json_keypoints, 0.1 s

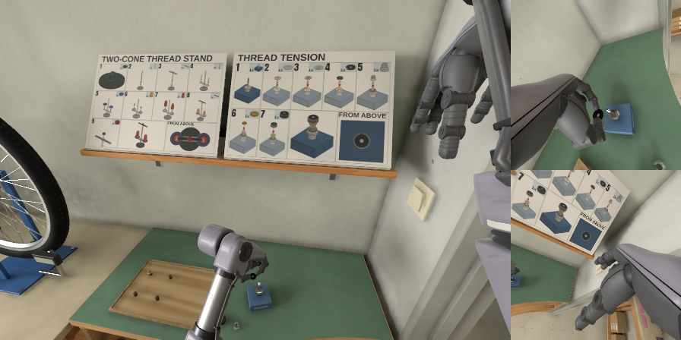R 592 -59 611, 0 0 -100, 100 0 0, 96, tips 15 -12 123, 26 105 124, 5 106 125, -16 106 122, -40 102 103. L 650 240 110, 0 0 -100, -90 43 0, 7, tips 16 -28 108, 22 -58 110, 5 -44 68, -11 -41 61, -27 -39 54. Base. Head 25 25. Camera 243 39 688, 82 39 -43, 43 -90 0
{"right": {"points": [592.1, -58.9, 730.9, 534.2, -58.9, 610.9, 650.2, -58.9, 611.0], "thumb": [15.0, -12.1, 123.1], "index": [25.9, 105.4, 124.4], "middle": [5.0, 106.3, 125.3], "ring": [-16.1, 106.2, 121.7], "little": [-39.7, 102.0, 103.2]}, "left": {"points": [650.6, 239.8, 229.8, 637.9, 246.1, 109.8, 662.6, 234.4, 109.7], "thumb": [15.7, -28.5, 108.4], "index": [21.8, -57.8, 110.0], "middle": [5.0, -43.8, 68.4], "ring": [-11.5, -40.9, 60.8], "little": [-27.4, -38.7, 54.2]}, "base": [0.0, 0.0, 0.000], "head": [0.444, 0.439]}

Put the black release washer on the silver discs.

{"right": {"points": [592.0, -58.8, 731.1, 534.0, -58.7, 611.1, 650.0, -58.8, 611.2]}, "left": {"points": [657.6, 225.3, 227.2, 648.6, 229.8, 107.2, 666.4, 220.7, 107.3], "thumb": [16.5, -31.6, 107.2], "index": [21.9, -54.3, 108.3], "middle": [5.0, -43.8, 68.5], "ring": [-11.3, -40.2, 60.5], "little": [-27.1, -38.2, 54.5]}, "base": [0.1, 0.0, 0.000]}
